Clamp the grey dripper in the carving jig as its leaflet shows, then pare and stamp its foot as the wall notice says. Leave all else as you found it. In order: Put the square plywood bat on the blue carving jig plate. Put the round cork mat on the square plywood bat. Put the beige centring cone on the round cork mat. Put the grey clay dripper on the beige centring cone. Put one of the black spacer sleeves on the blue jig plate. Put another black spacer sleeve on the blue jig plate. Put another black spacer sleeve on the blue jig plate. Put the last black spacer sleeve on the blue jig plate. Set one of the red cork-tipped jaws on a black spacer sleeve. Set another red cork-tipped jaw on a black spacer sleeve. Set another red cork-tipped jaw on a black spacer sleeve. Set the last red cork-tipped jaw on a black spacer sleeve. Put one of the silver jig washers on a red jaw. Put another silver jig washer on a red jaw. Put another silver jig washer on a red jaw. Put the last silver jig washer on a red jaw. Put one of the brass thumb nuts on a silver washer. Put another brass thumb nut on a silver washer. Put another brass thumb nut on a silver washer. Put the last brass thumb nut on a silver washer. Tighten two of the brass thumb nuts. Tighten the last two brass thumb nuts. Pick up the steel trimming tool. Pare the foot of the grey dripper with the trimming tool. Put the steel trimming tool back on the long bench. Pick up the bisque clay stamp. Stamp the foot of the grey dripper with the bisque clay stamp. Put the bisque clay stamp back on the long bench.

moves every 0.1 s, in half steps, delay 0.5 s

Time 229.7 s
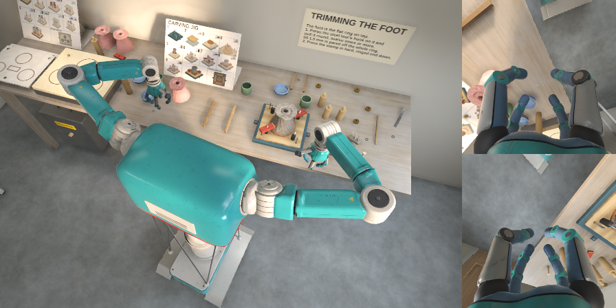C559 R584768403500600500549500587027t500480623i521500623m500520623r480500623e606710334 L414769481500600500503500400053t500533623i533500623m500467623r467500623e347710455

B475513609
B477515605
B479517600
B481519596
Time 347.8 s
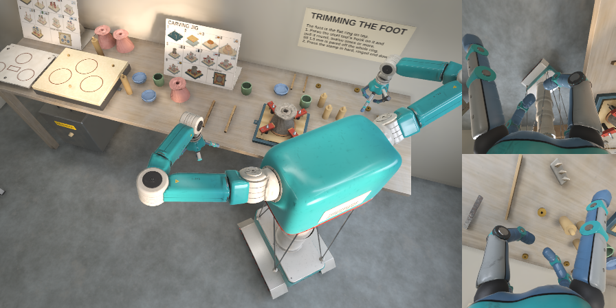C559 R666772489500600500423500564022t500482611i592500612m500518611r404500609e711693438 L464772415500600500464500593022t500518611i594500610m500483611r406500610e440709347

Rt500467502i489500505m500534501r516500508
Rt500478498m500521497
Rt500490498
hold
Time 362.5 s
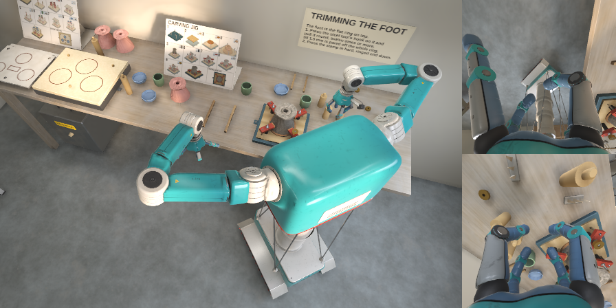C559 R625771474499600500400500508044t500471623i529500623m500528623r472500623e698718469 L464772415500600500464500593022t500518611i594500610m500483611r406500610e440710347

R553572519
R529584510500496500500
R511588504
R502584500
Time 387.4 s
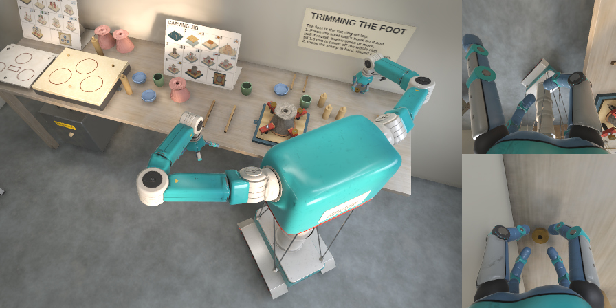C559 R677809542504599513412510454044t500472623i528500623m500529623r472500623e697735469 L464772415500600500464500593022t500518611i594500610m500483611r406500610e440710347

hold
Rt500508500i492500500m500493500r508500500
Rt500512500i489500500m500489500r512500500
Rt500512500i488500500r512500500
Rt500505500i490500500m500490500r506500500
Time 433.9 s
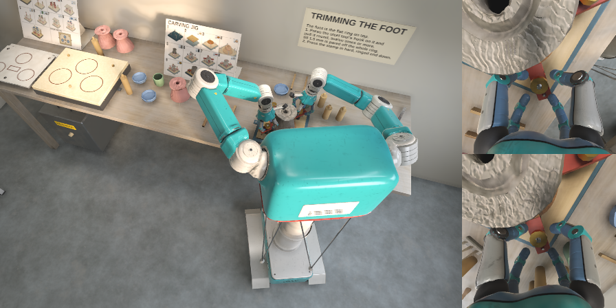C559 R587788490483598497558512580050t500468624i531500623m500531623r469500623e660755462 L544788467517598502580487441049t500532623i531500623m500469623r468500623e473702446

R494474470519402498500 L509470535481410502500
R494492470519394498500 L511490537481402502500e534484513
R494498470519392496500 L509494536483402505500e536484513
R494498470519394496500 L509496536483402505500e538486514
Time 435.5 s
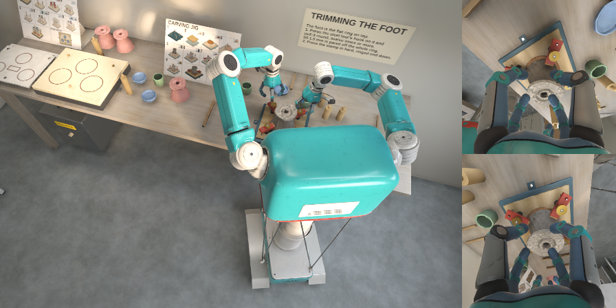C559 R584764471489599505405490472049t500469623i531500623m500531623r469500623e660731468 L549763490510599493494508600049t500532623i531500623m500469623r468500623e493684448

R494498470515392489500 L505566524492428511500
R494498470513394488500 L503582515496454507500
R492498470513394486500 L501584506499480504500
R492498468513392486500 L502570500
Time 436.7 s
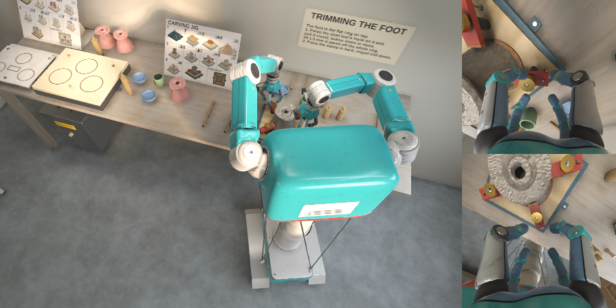C559 R579769453494599512587511453049t500469623i531500623m500531623r469500623e651726469 L552788503506599488405509529049t500532623i531500623m500469623r468500623e513701457

hold
hold
hold
R499508504 L503510496500498500500
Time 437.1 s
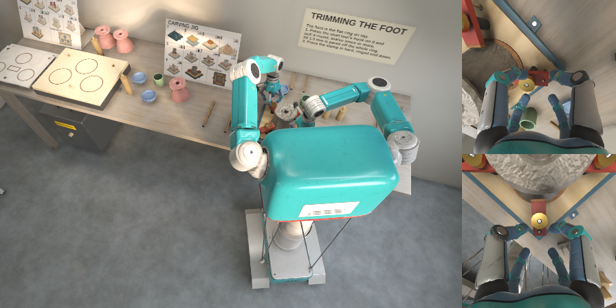C559 R579787452494599512595510470049t500469623i531500623m500531623r469500623e651737468 L552788503506599488405509530049t500532623i531500623m500469623r468500623e513701457

R496520509500498500500 L507522495
R496522507 L507524495
R497514504 L503516496
R500506500 L501506496
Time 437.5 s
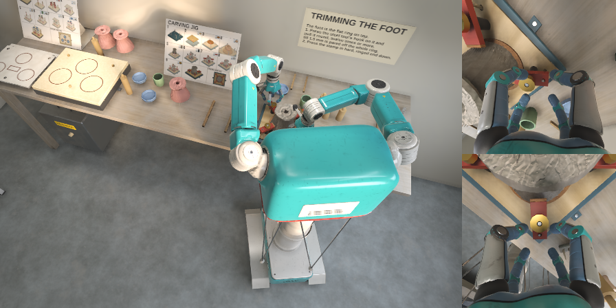C559 R579789452493599512595510470049t500469623i531500623m500531623r469500623e652738468 L552788503506599488405509530049t500532623i531500623m500469623r468500623e513701457

hold
hold
hold
R501498496497548505500 L500498500503546495500
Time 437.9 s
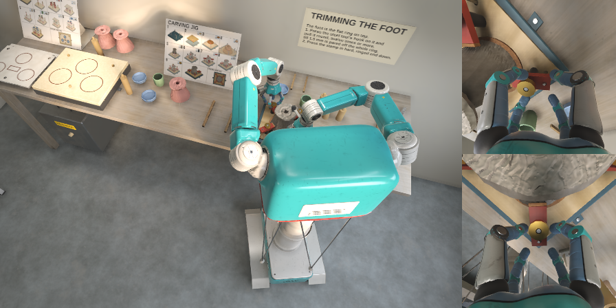C559 R578793454493599512595510471049t500469623i531500623m500531623r469500623e652740467 L553793503506599488405509529050t500532623i531500623m500468623r468500623e514704458

R501496494494594511500e502538490 L497498504504594489500e487516502
R501498494493614515500 L497498504505614485500
R502498498493616515500 L496498499507614485500
R504498499491616513500t500506498 L495498497507614487500m500506499
R505496497491616514500t500509498e501518494 L494496499509616487500m500508499
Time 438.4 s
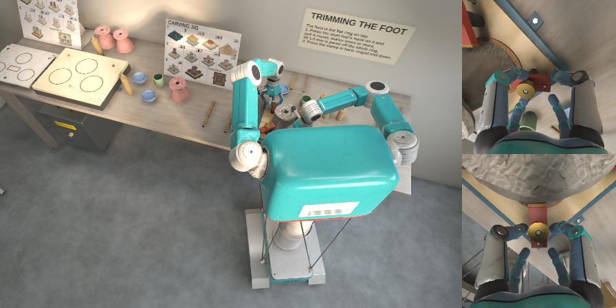C559 R579794454493599512595510471049t500469623i531500623m500531623r469500623e652740467 L553793503506599488405509529050t500532623i531500623m500468623r468500623e514704458

R503496496491616514500t500510497e501510496 L498496502509616487500m500510498
R501498496491616514500t500510498e500500500 L500496502507614485500m500509498
R499498496491616514500e498498502 L500498498505614485500
R500496498491616514500t500499501e500500500 L498498498507616485500m500502500
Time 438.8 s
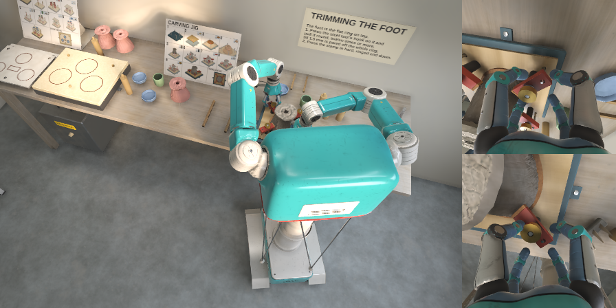C559 R578794453493599512548514413056t500462625i531500623m500531623r469500623e652748465 L553793503507599487451515586056t500532623i531500623m500462624r468500623e510707458

R502496502491616514500t500496501e502498500 L498498498507616487500m500498501r502500500
R504498501491616514500r506500498e502502498 L496498497507616487500m500497501
R504498499491616513500r509500498e502500500 L494498499507616487500r508500499
R503498496491616514500r511500497e500500500 L496496501507614487500m500498500r510500499
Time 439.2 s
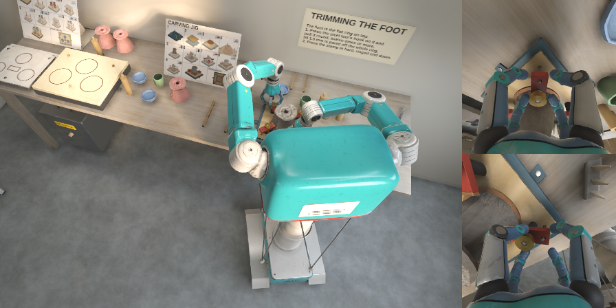C559 R579794453493599512465509407047t500471622i531500623m500531623r469500623e652751464 L553793504506599488533509594048t500532623i531500623m500470623r468500623e507711459

R503498496491616514500r511500497e500498500 L498498500507614487500r511500498
R501496496491616514500r509500498e500506498 L500498498507616485500
R500496498491616514500r503500499e498506498 L500496498507616485500r501500499
R500498500491616514500r498500501e500498500 L498498498507614487500r498500500
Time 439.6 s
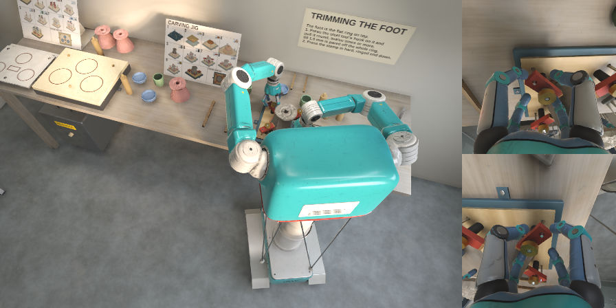C559 R579794453493599512403496474049t500469623i531500623m500531623r461500624e652751464 L553793503507599487596497527048t500532623i531500623m500470623r462500624e504715459

R504498503493616513500r496500501e502500500 L496498497507616487500t500497500r497500501
R506498501491616513500m500492499e502494502 L494498499507616487500t500494499
R503498496491616514500m500490498r498500501e502502500 L494498499507616487500t500492499r498500501
R501494496491608514500m500488498e502494502 L496494501507608487500t500491498
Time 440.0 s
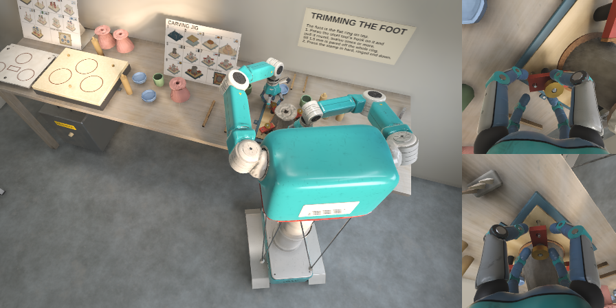C559 R579794453493599512412489547050t500469623i531500623m500533623r472500622e652751464 L553793504506599488588489455050t500532623i531500623m500469623r471500622e502718459

R501478494496570509500m500490498 L498478502504568493500t500491498
R503464495500520502500e499456514 L500462502500518498500t500496499
R504470493503458495500m500497499e501438516 L499466504499458506500t500501500
R503484495506410489500m500503501e502444513 L497482504496410511500t500503501
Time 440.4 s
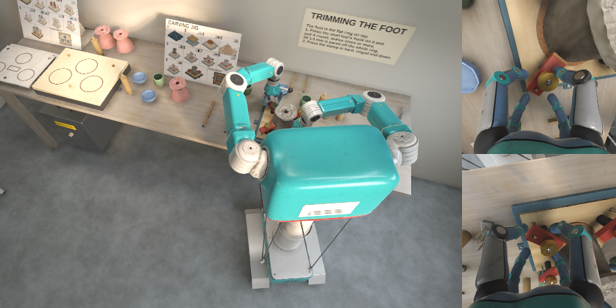C559 R579794453494599512478487597057t500469623i531500623m500539624r470500623e652751464 L553793503507599488523486404055t500537624i531500623m500469623r470500623e501720459

R503494496507388485500m500505501 L498494502493388513500
R503498496507386485500 L500498500493386513500
R500498498509386486500 L500498498493386513500t500501500
R500496498509384486500 L500496498495386515500e506484499
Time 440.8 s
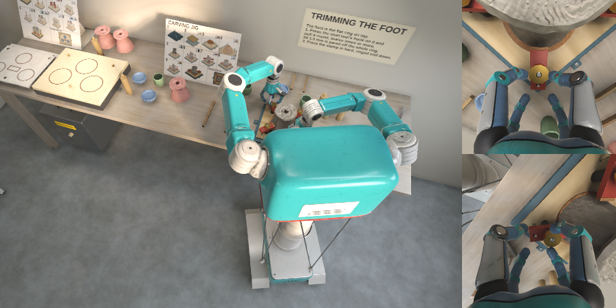C559 R579790452494599512529490595045t500469623i531500623m500527622r469500623e651746466 L552790504506599487474490404046t500528622i531500623m500469623r469500623e500720459

R500496498509384486500e500482502 L500496498495384515500
R500498498509384486500 L500496498493384513500
R500498498507384485500 L500498498493386513500
R500498500507386485500 L498498498493386515500
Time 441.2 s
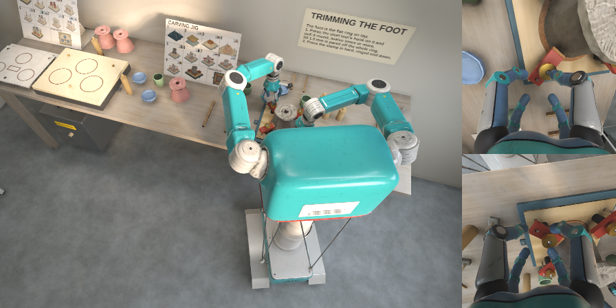C559 R579788452494599512447486584048t500469623i531500623m500531623r469500623e652735468 L552788505507599487555486418049t500531623i531500623m500469623r469500623e501717459

R500498500509386486500 L500496498495384515500e511480498
R500498498509384486500 L502496498495384513500
R501496496509384486500 L500496498493386513500
R500496498509384486500 L498496498493386515500
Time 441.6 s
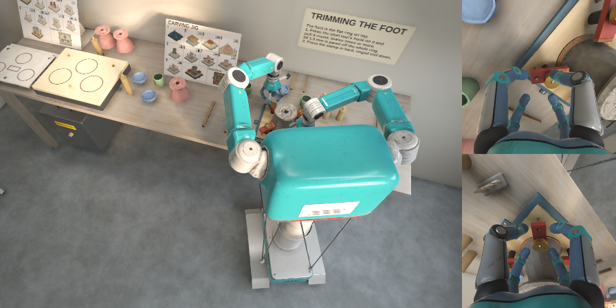C559 R579788452493599513404490525049t500469623i531500623m500531623r469500623e652732468 L552788505507599488597491477049t500531623i531500623m500469623r469500623e502714459

R500498498507386485500 L500496498493386515500e517480497
R500498498507386485500 L502498498495386513500
R500498498509384486500 L500496500495384513500
R500496498509384487500 L498496498493384515500
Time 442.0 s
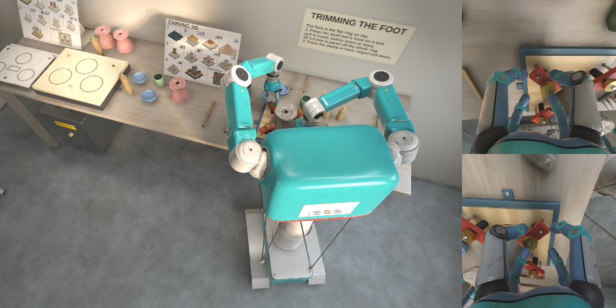C559 R579788452494599512424503435049t500469623i531500623m500531623r469500623e651725469 L552788505507599488575503566049t500531623i531500623m500469623r469500623e505710459

R500496498507384485500 L500496498493386515500
R500498500507386485500 L500500498493386515500
R498506502509386486500 L501504494493386513500e524480495
R497514505509392487500 L504512491495392513500
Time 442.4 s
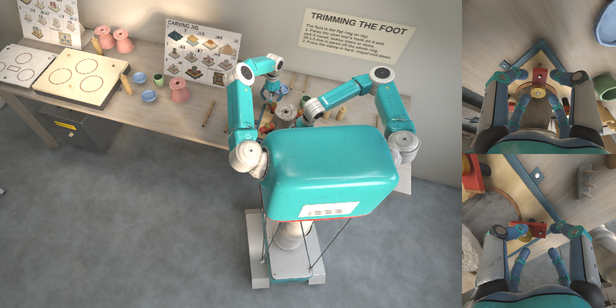C559 R579788452494599512488511401049t500469623i531500623m500531623r469500623e650721469 L552788505507599488511512599049t500531623i531500623m500469623r469500623e507707458

R497522505504430493500 L506520489496432509500
R497524505 L504526491
R497516504500496500500 L501516496500496500500
L500504498
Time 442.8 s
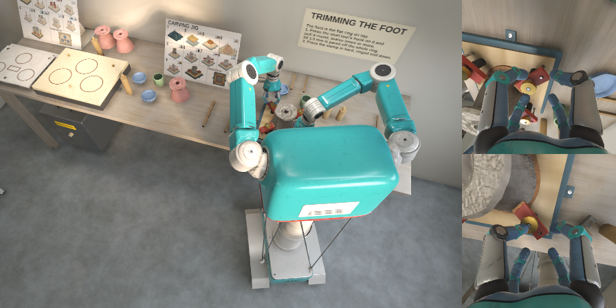C559 R579788452494599512567513427049t500469623i531500623m500531623r469500623e649717469 L552788505506599487432513572049t500531623i531500623m500469623r469500623e511704458

hold
hold
R501498496497548505500 L498498502503548495500
R501498494494594511500 L497498504506594489500
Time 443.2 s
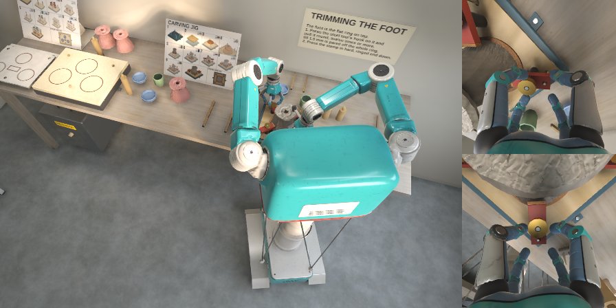C559 R579793454494599512595510471049t500468623i531500623m500531623r469500623e648718469 L553793503506599487405510529049t500531623i531500623m500469623r469500623e515703458

R503498495493614513500 L498496502507612487500
R504498499493616513500 L498498498507614487500
R506498499491618513500t500507499 L496498499507616487500m500506499
R505498497491618514500t500511498 L494496499507616487500m500509499
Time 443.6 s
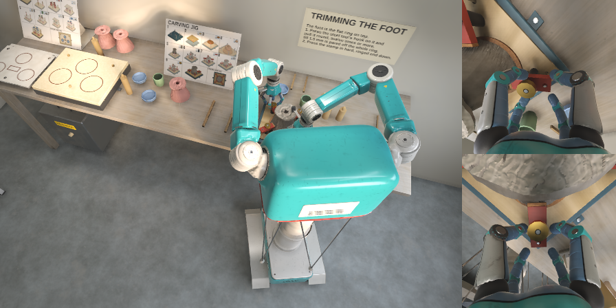C559 R579794454493599512595510471049t500468623i531500623m500531623r469500623e648718469 L553793503506599488405510528049t500531623i531500623m500469623r469500623e515703458

R503498496491616514500t500512498 L496496501507616487500m500510499
R501496496491616513500t500511498 L498496500507616485500m500510498
R500496498493616513500t500507498 L500498498507616485500m500507499
R500498498493616515500t500499500e503526496 L500496498507614485500m500501500
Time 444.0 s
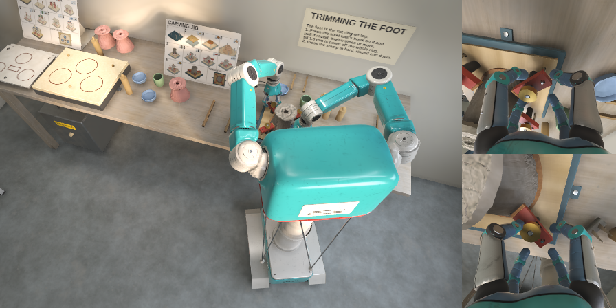C559 R578794453493599512549514414057t500460624i531500623m500531623r469500623e649723469 L553793503507599488451514586056t500531623i531500623m500462624r469500623e511707458

R502498502493616515500t500496501 L498498498507614487500m500498500
R504498501491616513500 L496498499507616487500m500496501r505500499
R504498499491616513500t500497501r510500498 L494498499507616487500r508500498
R503498496491616514500r512500497 L494496499507614487500r509500498e494510501
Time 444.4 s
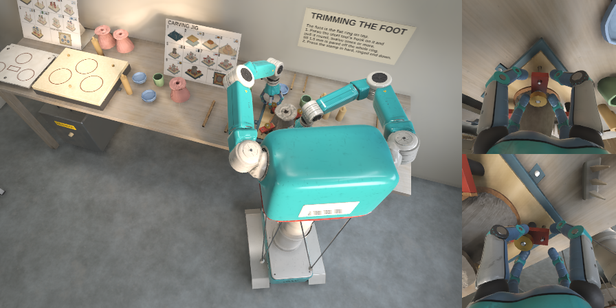C559 R579794453493599512465509407047t500471623i531500623m500531623r469500623e651729469 L553793504506599487534510594048t500531623i531500623m500470623r469500623e507711459

R501498496493616515500t500499500r512500497 L498498500507614487500m500499500r510500498
R500496498493616515500r509500498 L502496500507616485500
R498498498491616514500r503500500 L500498498507616485500r501500500
R500498500491616514500r498500501 L498498498507616487500r498500501
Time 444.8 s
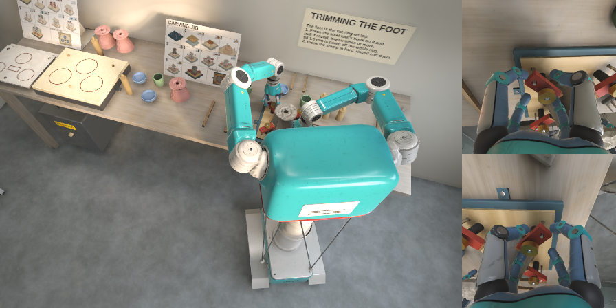C559 R579794453494599512403497474048t500470623i531500623m500531623r461500625e651737468 L553793503507599487596497527048t500531623i531500623m500470623r462500624e503716459

R504498503493616515500r496500502 L496498497507616487500
R504498501493618513500m500492499r496500501e501516496 L494498499507616487500t500494499
R503498496491616514500m500489499e500506498 L494498499507614487500t500492499r499500500
R501494496491608514500m500488498e500504498 L496494501507608487500t500491498
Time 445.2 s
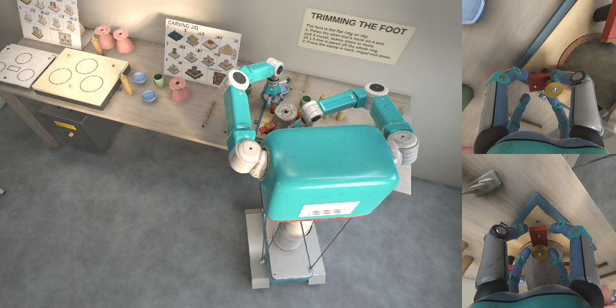C559 R579794453493599512412488547051t500468623i531500623m500533623r472500622e652743466 L553793504507599488589488455050t500532623i531500623m500469623r471500623e502718459

R503478495494568509500m500490498e499482506 L498478502504568493500t500491498
R503464495500518502500m500493498e498466512 L498464502500518498500
R503470495503458495500m500497499e498460512 L497466504499458506500
R504484493507410487500m500503501e500462510 L497482504496410511500t500501500
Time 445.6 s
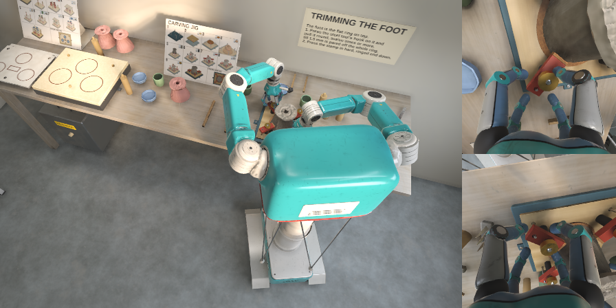C559 R579794453493599513479486597057t500468623i531500623m500539624r470500623e652750464 L553793503507599487523486404055t500537624i531500623m500469623r469500623e501721459

R503494495509388486500m500505501 L500494502495390513500t500504501
R500496498509386486500 L500498500493386513500e506484499
R500498498507386485500 L500498498493384513500
R500498498507384485500 L500496498493384515500
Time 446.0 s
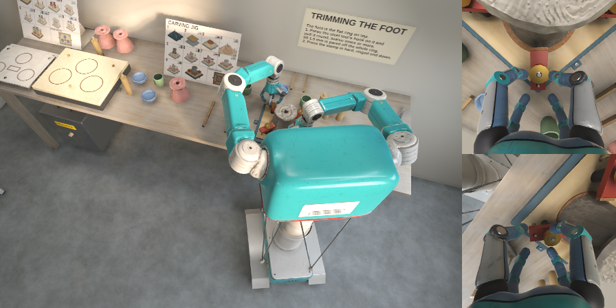C559 R579790453493599512528490595046t500468623i531500623m500527622r469500623e652747465 L552790504506599487474489404046t500528622i531500623m500469623r469500623e500720459

R500498498509384486500 L500496498493386515500
R500498498509384486500 L500496498495386513500
R500496498509386486500e498482502 L500496498495386513500e508480500
R500498498507386485500 L498496498493384515500
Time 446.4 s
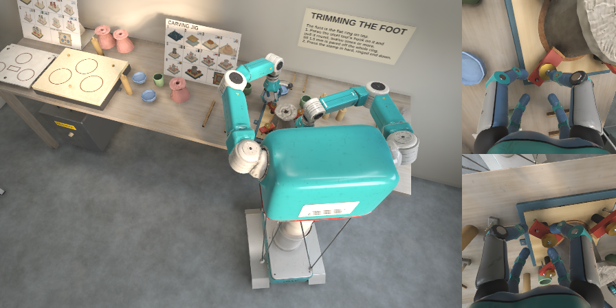C559 R579788452494599513447486584049t500468623i531500623m500531623r469500623e652738468 L552788505507599488555486418049t500531623i531500623m500469623r469500623e501716459

R500498498507384485500 L500496500493384515500
R500498500509384486500 L500498498493386513500
R500498500509384486500 L500496498495386513500
R500496498509386486500 L500498498495386515500
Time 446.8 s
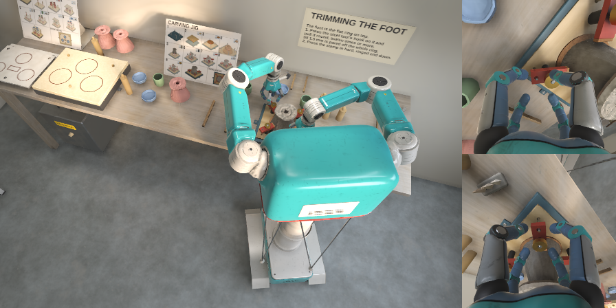C559 R579788452493599513401492514049t500468623i531500623m500531623r469500623e652732469 L552788504507599488599492487049t500531623i531500623m500469623r469500623e503713459

R500496498509386486500 L500496498493386515500e517480497
R501498496507384485500 L500496498493384513500
R500498498507384485500 L500496498495384513500
R500498498509384486500 L500498498493386515500
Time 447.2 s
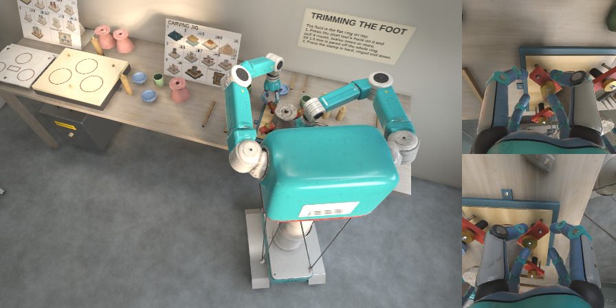C559 R579788452493599512418502443049t500468623i531500623m500531623r469500623e651728469 L552788505507599487582502558049t500531623i531500623m500469623r469500623e504711459

R500496498509384487500 L500496498493386515500
R500498498507386485500 L500498498493386515500
R498506502507384485500 L501504494493384513500e524480495
R496514507509392487500 L504512491495392513500
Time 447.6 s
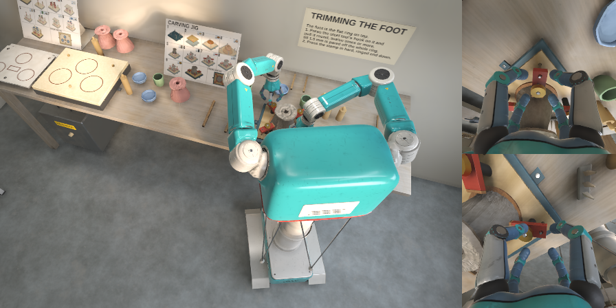C559 R579788452494599512488511401049t500468623i531500623m500531623r469500623e650723469 L552788505507599488510512599049t500531623i531500623m500469623r469500623e507707458

R496522507506432493500 L504520489496432509500
R497524505502474498500 L504524491
R498516502 L501518494500496500500
hold
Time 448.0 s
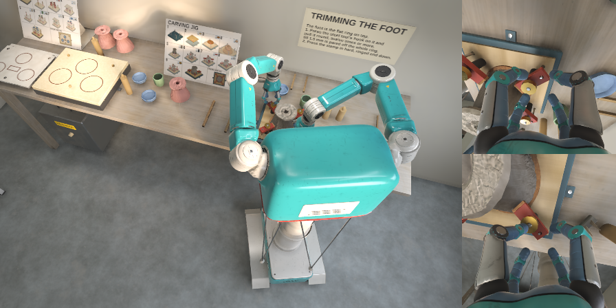C559 R579788452494599512567513427049t500468623i531500623m500531623r469500623e649718469 L552788505506599487432514572049t500531623i531500623m500469623r469500623e511704458

hold
hold
R501498496497548505500 L498496502503548495500
R501498494494594511500 L497498504506594489500
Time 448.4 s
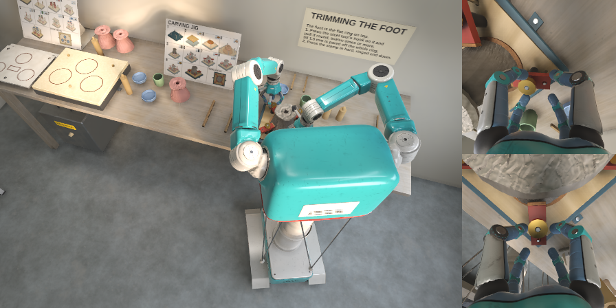C559 R579793454493599512595510471050t500468623i531500623m500531623r469500623e648719469 L553793503506599487405510529049t500531623i531500623m500469623r469500623e515703458

R501498494491614513500 L497498504507614487500
R504498499491616513500t500503499 L498498500507614487500
R508498502491618513500t500507499 L496498499507616487500m500506499
R507498497491618513500t500511498 L494498499507616487500m500509498
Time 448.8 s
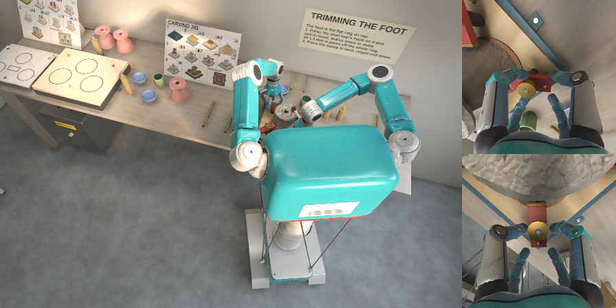C559 R579794454493599512594511467050t500468623i531500623m500531623r469500623e648720469 L553793503506599488406510532049t500531623i531500623m500469623r469500623e514704458

R503496495493616515500t500512498 L496496499507616487500m500510498
R499496496493616515500t500510498 L498496500507614485500m500510498
R498496498491616514500t500507498 L500496498507614485500m500506499
R500498500491616514500t500499500 L500498498507616485500m500501500
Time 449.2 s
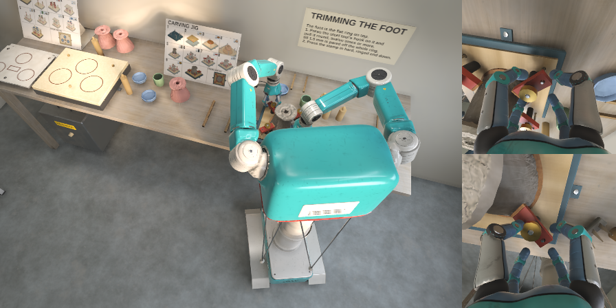C559 R578794453493599512539514409057t500460624i531500623m500531623r469500623e650726469 L553793503507599488460514591056t500531623i531500623m500462624r469500623e510708459

R502498502493616513500t500496501 L498498498507616487500m500498501
R504498501493616513500t500495501r506500499 L496498499507614487500m500497501
R504498499491616514500r510500498e505528495 L494498499507614487500r507500498e494512501
R503498496491616514500r512500498 L494498501507616487500m500498500r509500498
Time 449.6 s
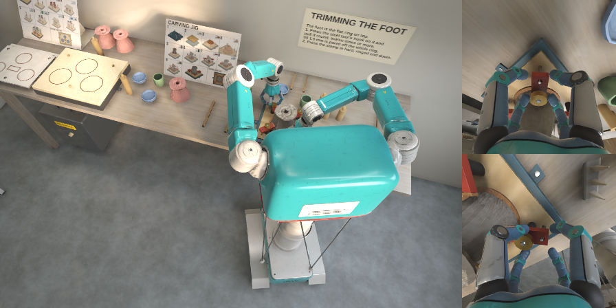C559 R579794453493599513465509407046t500471623i531500623m500531623r469500623e651731469 L552793503506599488534510594048t500531623i531500623m500470623r469500623e507711459

R501496496491616514500r512500497 L498496500507616487500r510500498
R498496498491616514500r508500498 L500498498507614485500r508500499
R500496498493616515500r504500499 L500496498507614485500r501500500
R500498500493616515500r498500501 L498498498507616487500r498500501
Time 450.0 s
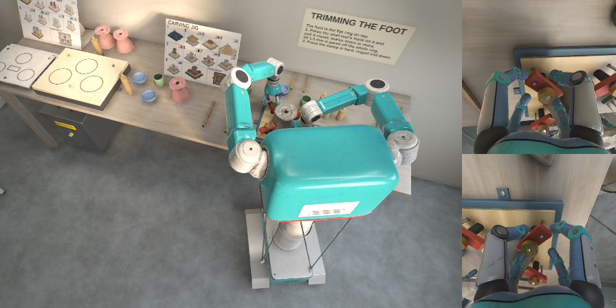C559 R578794453493599513407498464048t500470623i531500623m500531623r461500624e651738468 L553793503507599487593498537047t500531623i531500623m500470623r462500624e504715459

R504498501491616514500r496500501e502522492 L496498497507616487500
R504498501491616514500m500492499e503510496 L494498499507616487500t500494499
R502498498491616513500m500489498e502498500 L494498501507614487500t500492498
R501496496491608513500m500488498e500500500 L498494502507606487500t500491498r499500500
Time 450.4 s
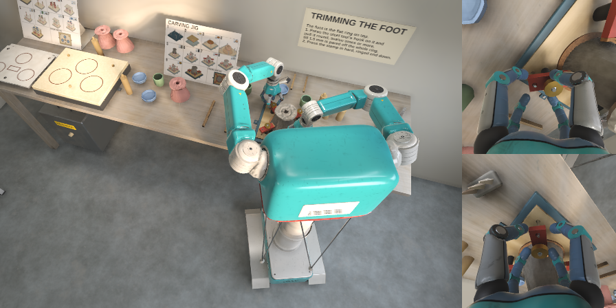C559 R579793453493599512412489547050t500469623i531500623m500532623r472500622e652745466 L553793504507599488589488455050t500532623i531500623m500469623r471500622e502718459

R501478494496568509500m500491498e499484506 L498478502504568493500t500492498
R504464493500518502500m500493499e500462512 L498464502500520498500t500495499
R504468493503456495500m500498499e501450515 L499466504499458506500t500501500
R504484493506410489500m500503501 L497482504496410511500t500503501
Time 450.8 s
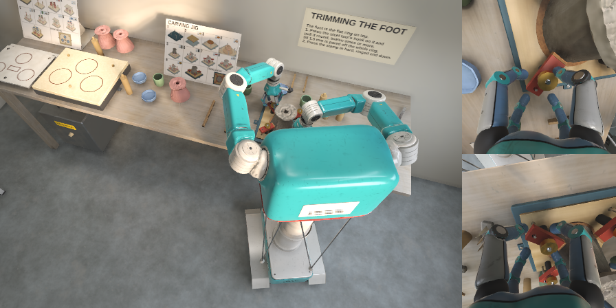C559 R579794453493599512490487599055t500469623i531500623m500537624r470500623e652751464 L553793503507599487513487402055t500537624i531500623m500469623r469500623e501721459

R503496496507390485500m500505501 L500494502493388513500
R500498498509386486500 L500496500493386513500e506482499
R500496498509384486500 L500496498495386515500
R502496498509384486500 L500496498495386515500
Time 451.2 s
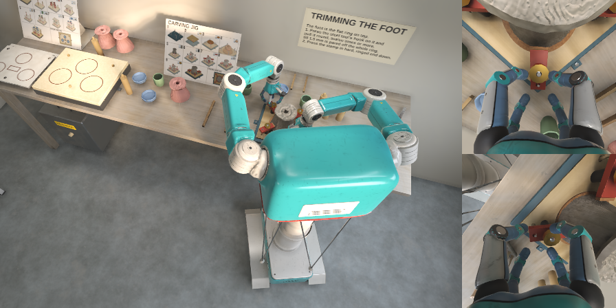C559 R579789452494599512525489596045t500469623i531500623m500527622r469500623e651744466 L552789504506599487477489403046t500528622i531500623m500469623r469500623e500719459

R500498498507384485500 L500498498493384513500
R498498498507386485500e497482504 L500498498493384513500
R500498498509386486500 L498496498495384515500
R502498498509384486500 L500496498495386515500e513478498
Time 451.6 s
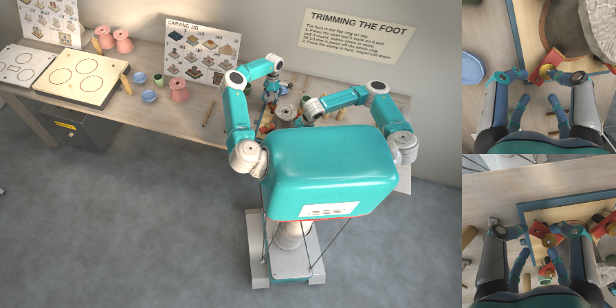C559 R579788452494599512456486589048t500469623i531500623m500530623r469500623e652738467 L552788505507599487546485412049t500531623i531500623m500469623r469500623e501717459

R500496500509384486500 L500494500495386513500
R500498498509384486500 L500498498493386513500
R500498498509386486500 L501498496493386513500
R500498498507386485500 L500498498493384515500
